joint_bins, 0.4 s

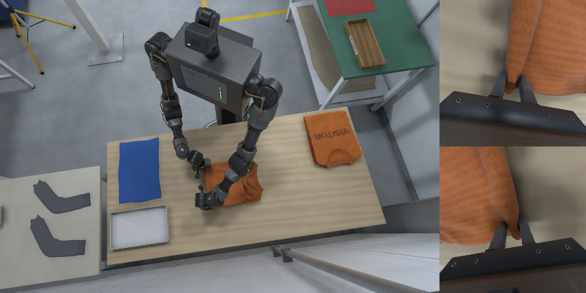R joints 16 -4 -45 67 -49 -67 57, 353 57 18, -3 20 -98, 58 -79 -18, 26. L joints 34 3 -27 39 -45 -73 -81, 520 191 18, -10 14 -98, -58 79 18, 27. Torso joints 914. Base. Camera 616 380 1590, -26 -19 -95, -47 88 -5

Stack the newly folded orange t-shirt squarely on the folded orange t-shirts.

128 127 126 127 130 128 128 48 126 130 129 133 125 126 130 48 128 128 128 128
